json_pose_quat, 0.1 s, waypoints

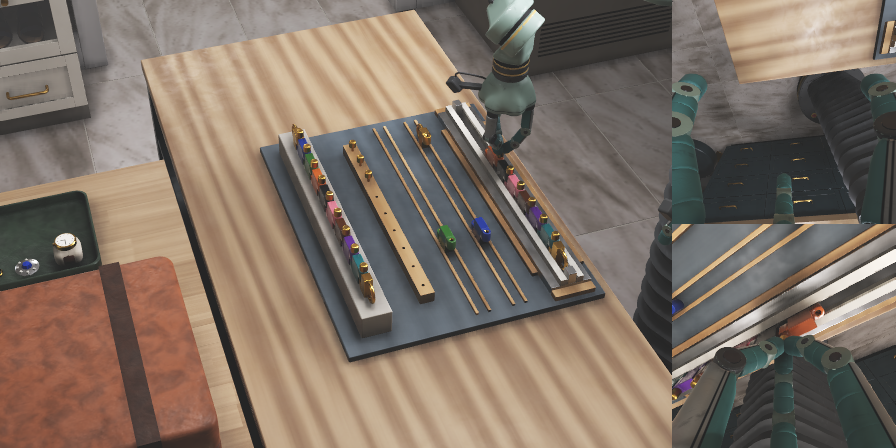R 338 -370 971, 0 0 -100, -99 -14 0, 0, tips 0 -7 147, 7 3 147, -6 3 147. L 518 154 1176, 0 0 -100, 0 -100 0, 142, tips 0 82 147, 71 -41 147, -71 -41 147. Base. Camera 1487 592 2136, -46 -57 -67, -77 64 -2
{"right": {"position": [0.338, -0.370, 0.971], "rotation": [0.001, -0.753, 0.658, -0.002], "gripper": 0.000, "thumb": [0.000, -0.007, 0.147], "index": [0.007, 0.003, 0.147], "middle": [-0.006, 0.003, 0.147]}, "left": {"position": [0.518, 0.154, 1.176], "rotation": [0.000, 1.000, 0.000, 0.000], "gripper": 0.142, "thumb": [0.000, 0.082, 0.147], "index": [0.071, -0.041, 0.147], "middle": [-0.071, -0.041, 0.147]}, "base": [0.000, 0.000, 0.000]}

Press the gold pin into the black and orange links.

{"right": {"position": [0.338, -0.371, 0.955], "rotation": [0.003, -0.753, 0.658, 0.001], "thumb": [0.000, 0.004, 0.141], "index": [-0.006, -0.004, 0.139], "middle": [0.008, -0.004, 0.139]}, "left": {"position": [0.519, 0.153, 1.175]}, "base": [0.000, 0.000, 0.001]}
